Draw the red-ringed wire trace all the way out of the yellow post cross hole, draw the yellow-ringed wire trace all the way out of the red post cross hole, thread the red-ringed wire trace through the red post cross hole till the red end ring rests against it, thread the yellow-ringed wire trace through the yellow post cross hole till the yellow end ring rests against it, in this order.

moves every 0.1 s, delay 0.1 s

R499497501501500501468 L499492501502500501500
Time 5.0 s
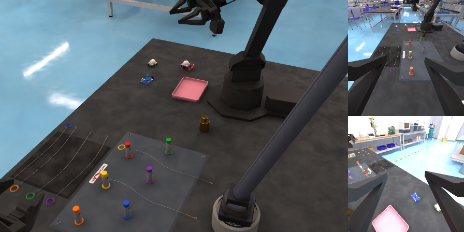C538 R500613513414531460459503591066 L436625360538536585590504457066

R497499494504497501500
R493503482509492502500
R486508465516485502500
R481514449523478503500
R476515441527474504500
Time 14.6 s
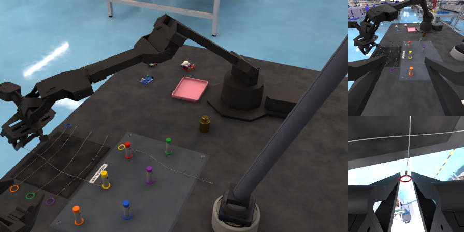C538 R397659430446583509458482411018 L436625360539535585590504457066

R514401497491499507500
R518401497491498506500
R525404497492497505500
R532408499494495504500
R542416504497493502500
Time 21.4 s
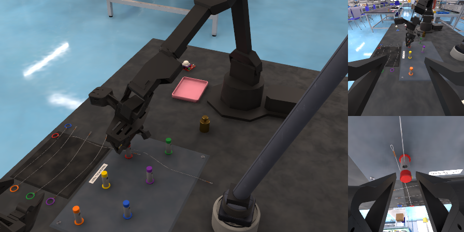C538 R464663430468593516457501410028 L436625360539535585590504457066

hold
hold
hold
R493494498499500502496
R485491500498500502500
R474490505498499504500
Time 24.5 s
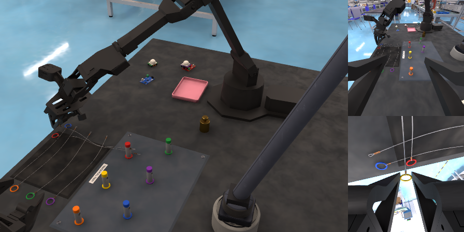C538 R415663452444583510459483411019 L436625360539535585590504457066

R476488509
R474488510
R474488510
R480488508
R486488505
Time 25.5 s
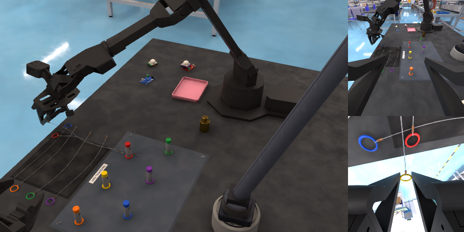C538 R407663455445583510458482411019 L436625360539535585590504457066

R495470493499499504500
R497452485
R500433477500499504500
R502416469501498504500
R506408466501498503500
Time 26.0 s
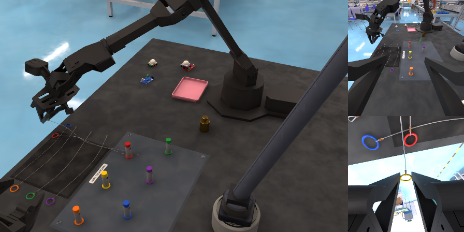C538 R408656453446584511457485411019 L436625360539535585590504457066

R510407466501498502500
R515409466501498502500
R520411464500496501500
R528417460499495501500
R535423456498493500500
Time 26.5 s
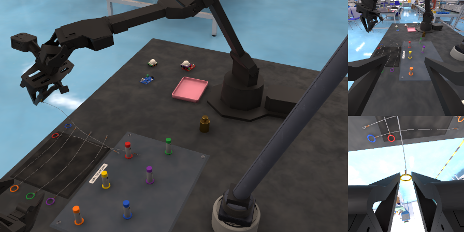C538 R413631441450585514459491409019 L436625360539535585590504457066

R539431452497491500500
R537443452496490499500
R518472465496492499500
R494503483496495499500
R472531501497498499500
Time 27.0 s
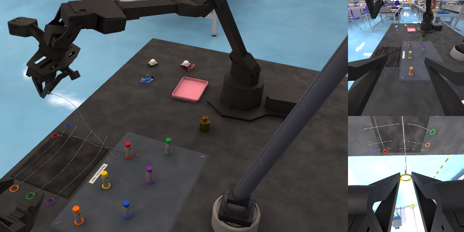C538 R425617424454588508469492405019 L436625360539535585590504457066

R460550511
R456553517498501500500
R458553516497501501500
R466553513498500501500
R474553509498500501500
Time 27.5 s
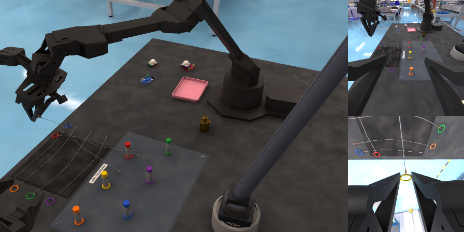C538 R412641428458591506469492405019 L436625360539535585590504457066

R480549506499500501500
R484546505
R487538504500501501500
R489527504
R492513504
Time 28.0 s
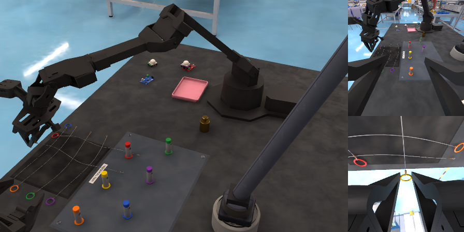C538 R406663429459591506469493405019 L436625360539535585590504457066

R493501503
hold
hold
R495492503499501502511
hold
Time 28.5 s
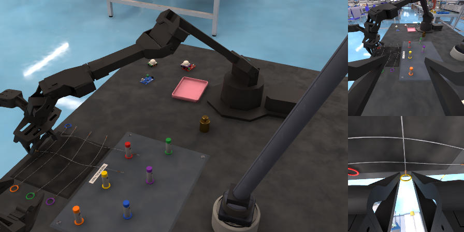C538 R405667429459591506469493405020 L436625360539535585590504457066

hold
hold
hold
hold
hold
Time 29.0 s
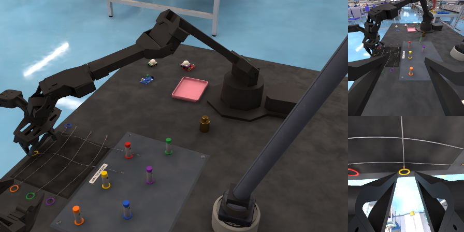C538 R405667430459591506469493405030 L436625360539535585590504457066

R496488502499501502484
R499474499498500503500
R504458497498499504500
R512442497497499504500
R519430498496499504500
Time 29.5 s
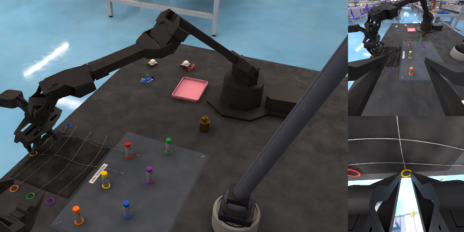C538 R407666430460592507469493405014 L436625360539535585590504457066

R532435501493500502500
R544450505490500499500
R554467507487500497500
R559480509486500496500
R561486510486500495500
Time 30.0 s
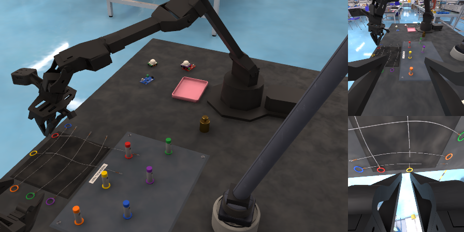C538 R423653432465594498468486406014 L436625360539535585590504457066

R562490511486501494500
R562490511486502494500
R562491510486502494500
R559491510486502495500
R553492509487501496500
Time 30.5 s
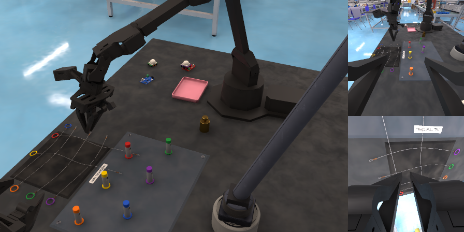C538 R449654436477596483465475410014 L436625360539535585590504457066

R541492508489502497500
R530492506492502498500
R517491504
hold
hold
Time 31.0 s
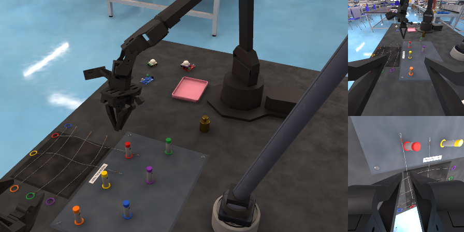C538 R464656438483595473461469413014 L436625360539535585590504457066

R497489500498500503500
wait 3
R496496495500498501500
R495504490502495500500
R495513485505492497500
R495519481506489496500
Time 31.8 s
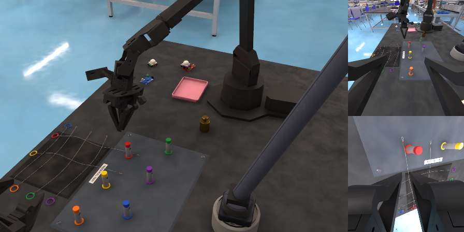C538 R465657438485596474462471412014 L436625360539535585590504457066

R495520481506489496500
R495519483505491497500
R493515485503494499500
R493511487
R493505489
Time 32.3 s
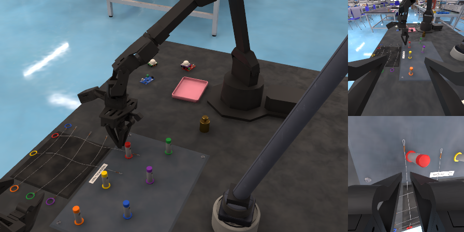C538 R464667433495598481470481406014 L436625360539535585590504457066

hold
hold
R494498493499499502485
hold
hold
R494497491498499503500
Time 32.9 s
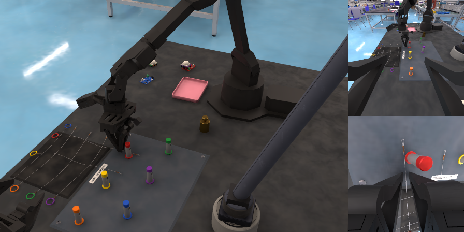C538 R464669432496598482471482406001 L436625360539535585590504457066

hold
hold
hold
hold
hold
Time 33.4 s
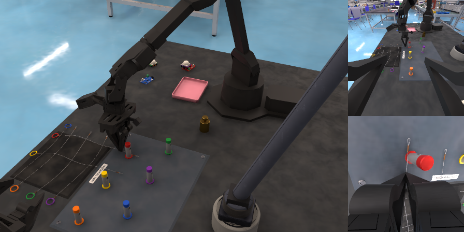C538 R464669432496598482471482406000 L436625360539535585590504457066

hold
R490484499497499504500
R485473506495500505500
R476469510491500506500
R467468513487501508500
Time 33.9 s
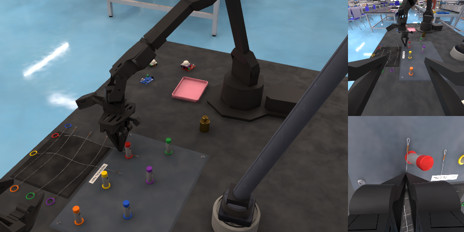C538 R463668433496598481472480406000 L436625360539535585590504457066

R463474512485501508500
R464480507485500508500
R469482499488500506500
R476486492491501504500
R487486489
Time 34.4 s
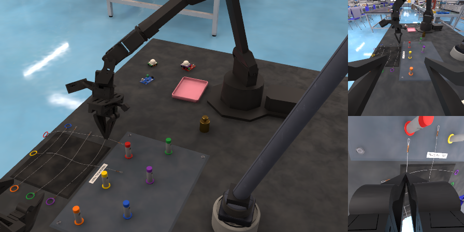C538 R453663437490593465475464410000 L436625360539535585590504457066

R496485491497500503500
R500486492
R502486492
hold
hold
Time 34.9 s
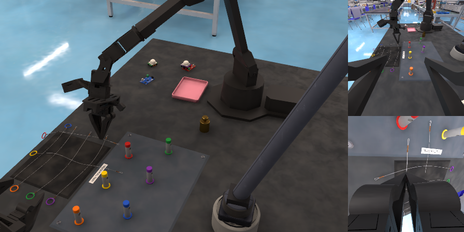C538 R452662435490593463474462411000 L436625360539535585590504457066

hold
hold
hold
R501487495
R503487493
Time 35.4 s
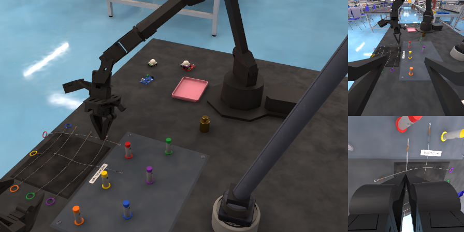C538 R453662435490593463474462411000 L436625360539535585590504457066

R505488492
R506488491
hold
hold
hold
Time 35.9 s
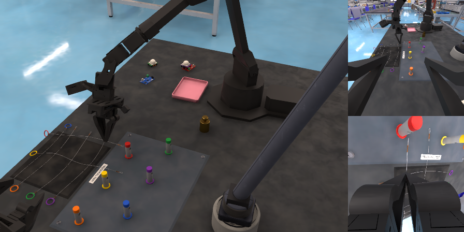C538 R455663433490593464475462411000 L436625360539535585590504457066

hold
hold
hold
hold
hold
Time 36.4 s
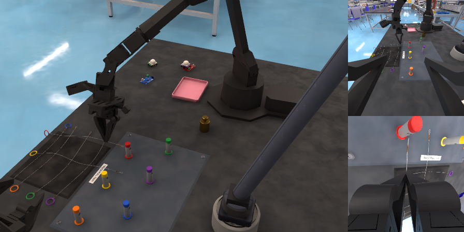C538 R455663433490593464475462411000 L436625360539535585590504457066

hold
hold
hold
R500485495
R501485494
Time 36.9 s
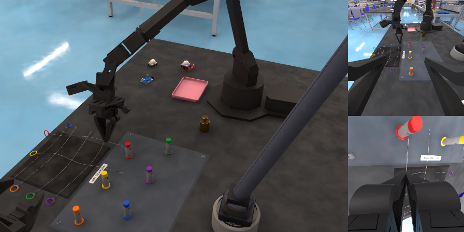C538 R455663433490593464475462411000 L436625360539535585590504457066

R503485493
R503486492
hold
R502487493
hold
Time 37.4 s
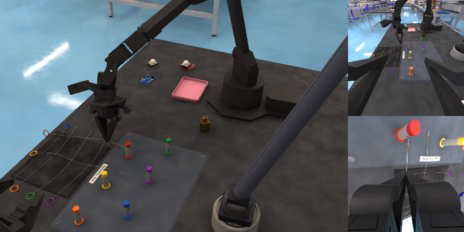C538 R456662433490593464474462411000 L436625360539535585590504457066

hold
hold
hold
hold
hold
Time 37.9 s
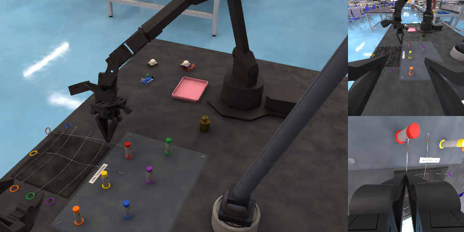C538 R457663432490593464475462411000 L436625360539535585590504457066

hold
hold
R502486496
R506486495
R512486492
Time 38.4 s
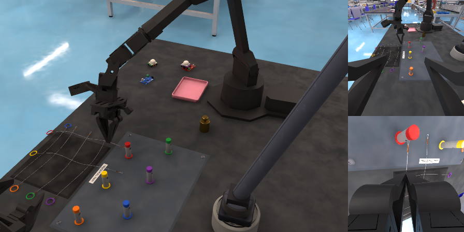C538 R457662432490593464474462411000 L436625360539535585590504457066

R516487489
R518487487
R518487487
R512488490
R506488493
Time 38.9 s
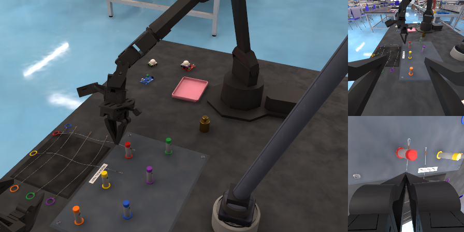C538 R464662430490593464475462411000 L436625360539535585590504457066

hold
hold
hold
hold
hold
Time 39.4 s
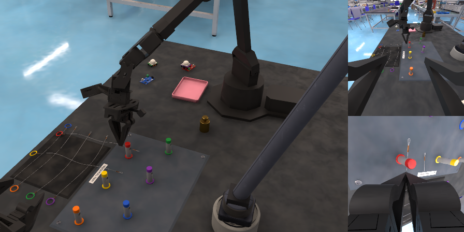C538 R465662429490593464475462411000 L436625360539535585590504457066

hold
hold
R496492498499500502500
hold
hold
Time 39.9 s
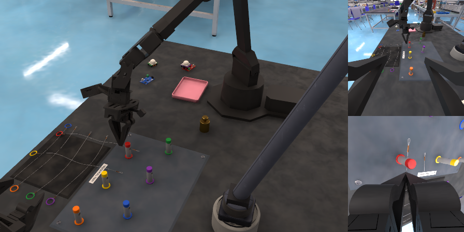C538 R465662429490593464475462411000 L436625360539535585590504457066

hold
hold
R496492498499500502516
hold
hold
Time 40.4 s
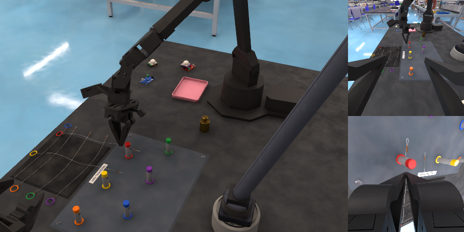C538 R466662429490593464475463411009 L436625360539535585590504457066

hold
hold
hold
hold
hold
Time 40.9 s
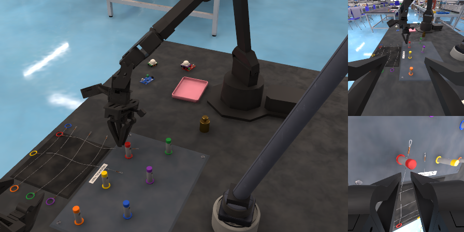C538 R466662429490593464475463411016 L436625360539535585590504457066

hold
hold
hold
R498482502498501502500
R502472506
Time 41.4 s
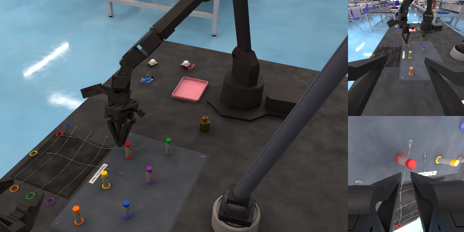C538 R466662429490593464475463411016 L436625360539535585590504457066

R507464506499504505500
R512464504500508507500
R518472498502512509500
R523480490503513510500
R522488486503512510500
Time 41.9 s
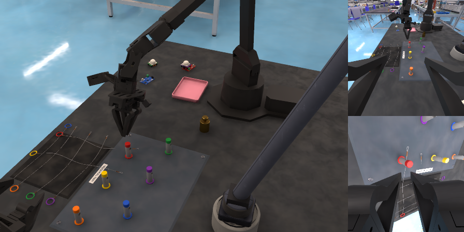C538 R470654431483593467466463413016 L436625360539535585590504457066

R518495485503510509500
R511507487502507507500
R504516488502504505500
R498518487
R495517487500500502500
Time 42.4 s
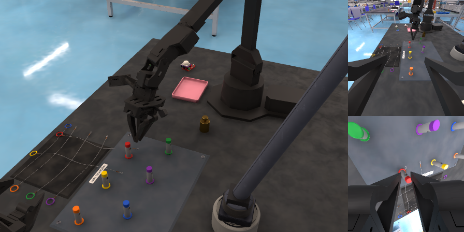C538 R476657427472593474458464417016 L436625360539535585590504457066

R495509489
hold
hold
hold
R496493493498500502484
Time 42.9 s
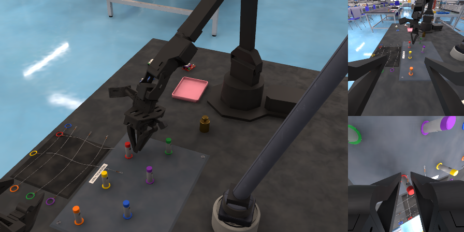C538 R476662425473593475458465416016 L436625360539535585590504457066

hold
hold
hold
hold
hold
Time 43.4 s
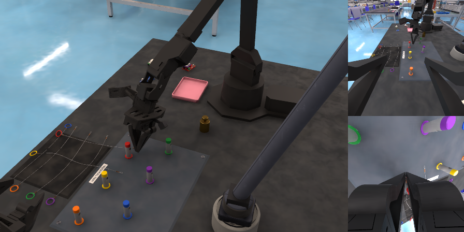C538 R476662425472593475458465416001 L436625360539535585590504457066

hold
hold
hold
hold
hold
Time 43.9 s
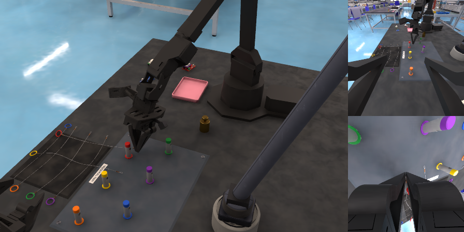C538 R476662425472593475458465416001 L436625360539535585590504457066

R506492491497498501500
R516491488496497499500
R528491484495495497500
R535491481494494496500
R538492479493493495500
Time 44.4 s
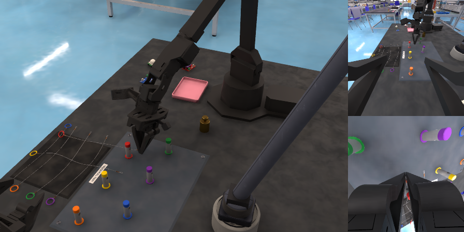C538 R481663422476593473459465416001 L436625360539535585590504457066

R539493478493494495500
R538493478493494495500
R536493479493494495500
R530493481494495496500
R523492485494496497500
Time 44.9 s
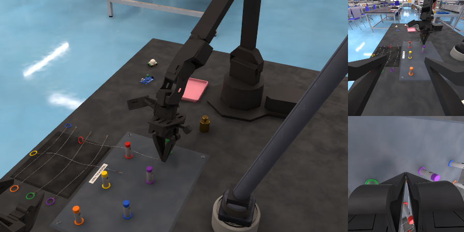C538 R496663415487593465462463415001 L436625360539535585590504457066

R515492489
hold
hold
hold
R500491496
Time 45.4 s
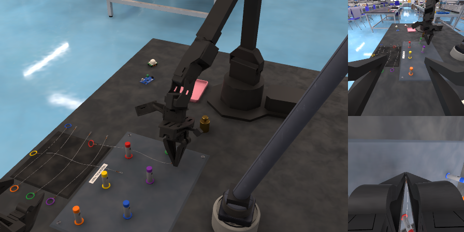C538 R501664413491592462463462415001 L436625360539535585590504457066

hold
hold
R497494497498500501500
hold
R497494497
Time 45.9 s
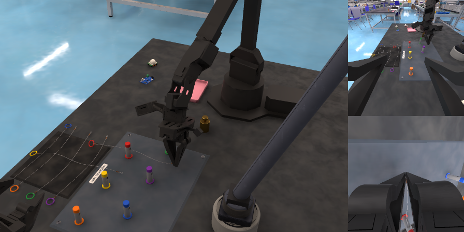C538 R501664413491592462463462415001 L436625360539535585590504457066

hold
R497494498499500502525
R497493498
R498492498498500502500
R491489500
